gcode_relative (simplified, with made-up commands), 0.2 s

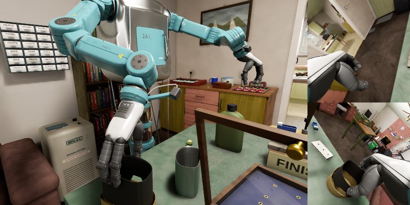R 508 -471 132, -1 -1 -100, 32 -95 1, 67, tips 15 6 124, 21 88 126, 5 88 125. L 544 229 238, 0 -1 -100, -51 -86 1, 45, tips 15 -17 125, 22 -77 125, 4 -77 125. Base. Camera 767 -643 350, -69 68 -25, 71 70 -3

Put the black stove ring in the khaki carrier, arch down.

T1 G91 G1 X0.2 Y0.1 Z-17.1 A0.0 B0.0 C0.0 S52.3
T2 G91 G1 X0.0 Y0.0 Z0.0 A0.0 B0.0 C0.0 S44.4
